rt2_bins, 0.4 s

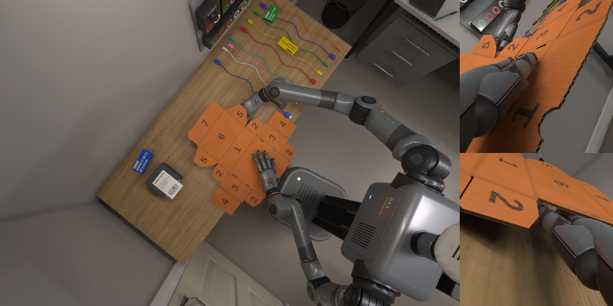R 658 -225 807, 32 20 -92, 41 85 33, 28, tips 58 103 74, 33 142 95, 6 153 101, -22 144 97. L 443 -21 776, 35 -18 -92, -61 70 -37, 29, tips 58 -103 74, 34 -144 95, 6 -154 100, -22 -143 97. Base. Camera 583 71 2068, 3 -7 -100, -89 -46 0

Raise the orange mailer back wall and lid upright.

0 110 157 154 146 148 143 178 128 128 128 128 128 129 128 128 128 128 128 128 128 128 128 128 128 128 218 128 128 128 128 129 128 128 129 129 128 126 127 128 128 128
